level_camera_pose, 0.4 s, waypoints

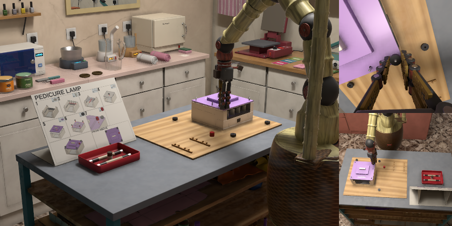R 247 707 2267, 0 100 1, 38 1 -93, 25. Base. Camera 844, 0 31 95, 100 0 0
R562677817500600501538501407025 B500500500

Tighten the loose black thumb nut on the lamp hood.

R562677817500600501494501400016
